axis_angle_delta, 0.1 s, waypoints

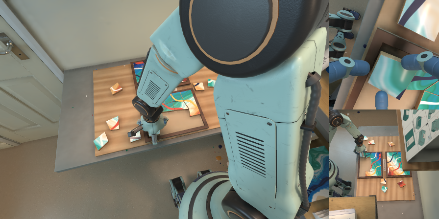R 284 183 54, 0 0 -100, 99 -10 0, 49, tips 0 -29 137, 32 14 140, -32 14 139. Base. Camera 37 195 685, 47 -11 -87, -23 -97 0

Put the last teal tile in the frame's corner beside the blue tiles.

position: 0.0 0.1 -0.5; rotation: 0.78 0.29 0.56 0.3; gripper: 3.5; thumb: 0.0 0.0 0.0; index: -1.0 -0.2 -0.3; middle: 1.0 -0.2 -0.3
base: 0.1 0.0 0.0
